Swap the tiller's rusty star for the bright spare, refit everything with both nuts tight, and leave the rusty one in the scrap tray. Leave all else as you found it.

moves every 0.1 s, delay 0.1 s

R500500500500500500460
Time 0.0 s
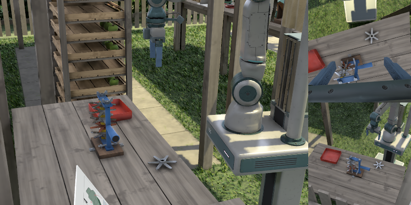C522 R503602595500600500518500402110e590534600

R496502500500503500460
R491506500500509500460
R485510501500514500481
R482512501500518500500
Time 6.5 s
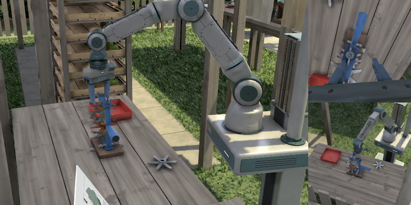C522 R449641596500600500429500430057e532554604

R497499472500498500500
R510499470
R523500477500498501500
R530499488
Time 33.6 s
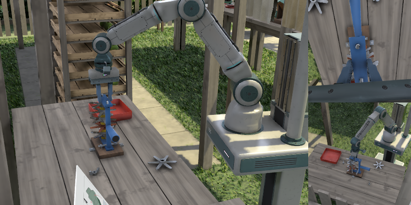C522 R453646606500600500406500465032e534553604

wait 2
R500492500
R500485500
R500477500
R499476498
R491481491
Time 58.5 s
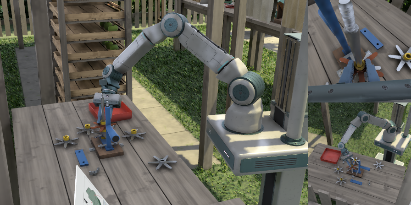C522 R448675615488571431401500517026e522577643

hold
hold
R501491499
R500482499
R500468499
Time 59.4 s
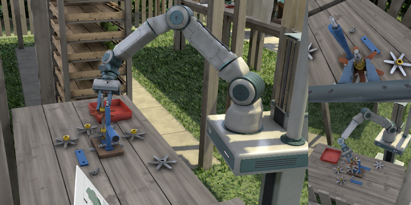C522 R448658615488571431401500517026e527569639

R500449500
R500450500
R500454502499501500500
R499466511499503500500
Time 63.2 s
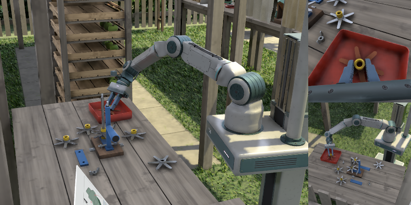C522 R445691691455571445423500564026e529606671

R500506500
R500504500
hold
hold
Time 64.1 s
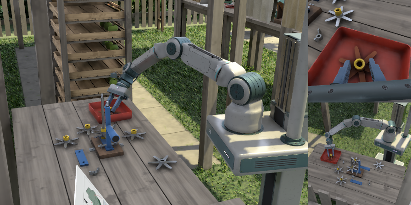C522 R445692691455571446423500564042e529608671

R500499500
R500495499
R500491499
R500492499
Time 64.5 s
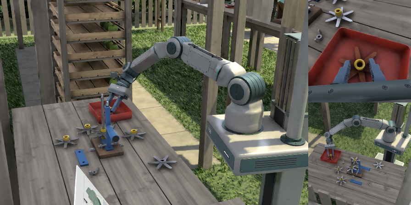C522 R445691690455571446423500564042e529607671

hold
hold
R500500500500500500471
hold
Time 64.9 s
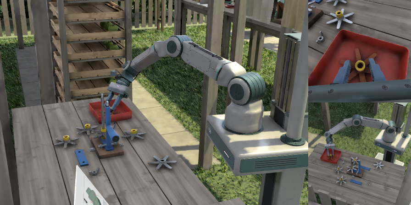C522 R445690690455571446423500564040e529606670

hold
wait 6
R499501500
hold
R500501500
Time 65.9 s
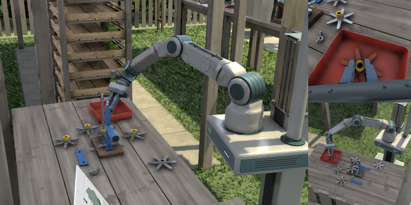C522 R445690690455571446423500564022e529606670

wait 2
R500493500
R502486498500499500500
R507480487500496500500
R515482474500492500500
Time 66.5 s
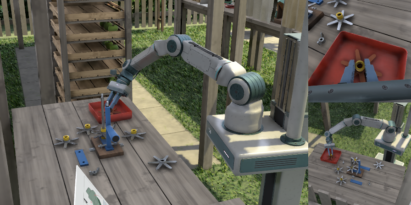C522 R445687690455571446423500564022e529604670

R521486460500489499500
R527491452500487499500
R530495447499486499500
R530497447499486500500
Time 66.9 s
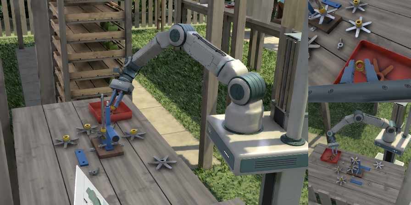C522 R453682676463571440415500553022e532591666

R530500446499486500500
R530501446500486500500
R531502447500486500500e505479487
R530502447500486500500e504482488
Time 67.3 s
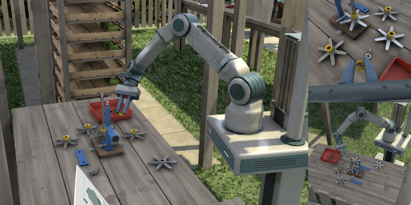C522 R465681654474571434407500536022e534579660

R530503448500486499500e502484487
R529503447500486499500
R530503448500486500500
R530503448500486500500
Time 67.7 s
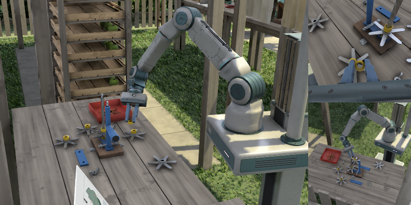C522 R477683633488571431402500517022e535572654

R530504448500487500500
R529504448500487499500
R529504448500487499500
R530504449500486500500
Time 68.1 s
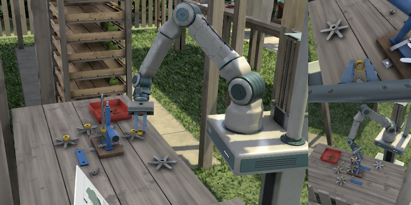C522 R488684612501571430400500499022e534568648

R530505448499486500500
R529505449499486500500e491499485
R529505450500487500500e490500484
R527504454500488500500
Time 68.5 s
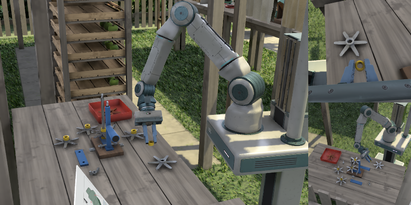C522 R500686591515571431402500479022e531566641

R521503464500491500500
R514502476500494500500
R507501488500497500500
hold
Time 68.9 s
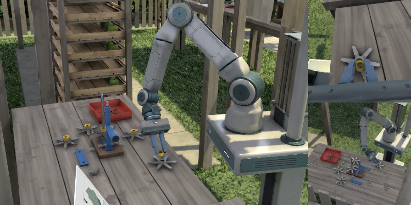C522 R509688576523571434406500467022e527566635

hold
hold
hold
R502504496
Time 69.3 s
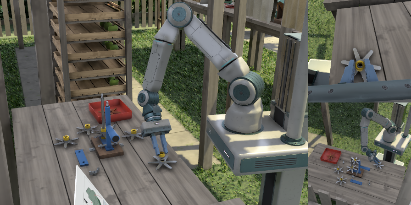C522 R510688575524571434406500466022e527566634

R503508492
R503510492
R501509497
R500506500
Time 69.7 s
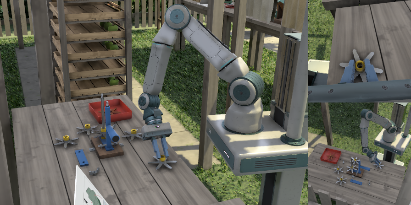C522 R511691572524571434406500466022e525568634

hold
hold
R500502501
R500501501501500500524
hold
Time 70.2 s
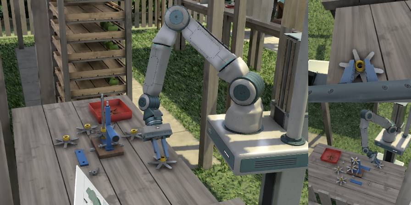C522 R511691572524570433406500465022e524569635

hold
R500500500
hold
R500504500
R500507500
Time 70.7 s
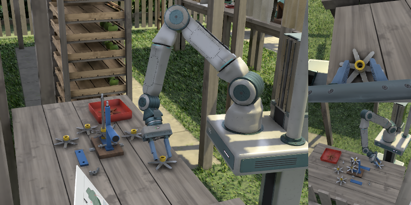C522 R511691572524571434406500465046e524569634

R500507500
hold
hold
R500500500500500500471
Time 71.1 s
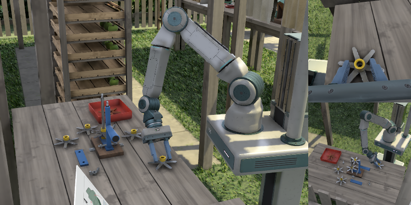C522 R511693572524571434406500466046e523571635

hold
hold
hold
hold
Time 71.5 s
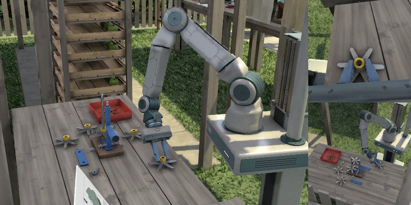C522 R511693572524571434406500466026e523571635

hold
R500493500
R499484500
R496470502500503500500
R492459505500506500500
R486450509499508500500
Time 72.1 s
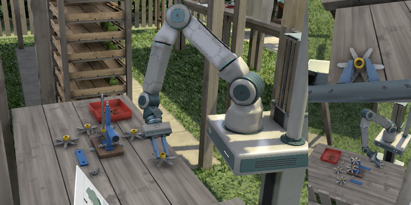C522 R510688572524571434406500467026e526566633

R482448511499508500500
R477449514500508500500
R475450516500508500500
R472452518499508500500
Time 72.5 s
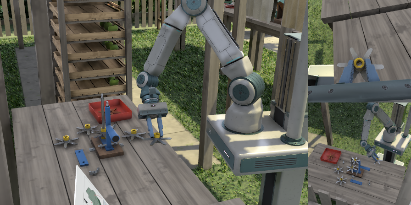C522 R503667577516571432403500477026e541552628

R470454520499508500500e521488496
R467457522500508500500e516492499
R465459523500508500500
R463463525500509500500
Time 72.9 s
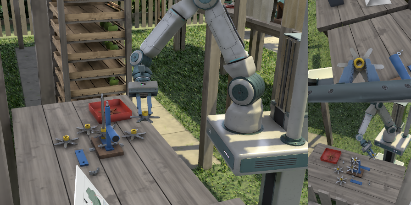C522 R491649585508571430401500488026e550546625

R460467527500509500500
R458472528499508500500
R456477530499508500500
R454485531500508500500
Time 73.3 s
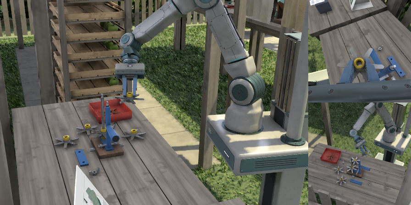C522 R476635596500571430400500500026e550547627

R453492532500508501500
R455501530500508501500
R459507528500508500500
R470509520500506500500
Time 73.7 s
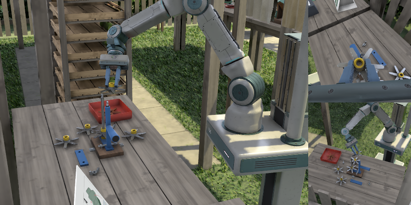C522 R457631608493571430401500511026e541554633

R482508512500504501500
R492505505
hold
hold
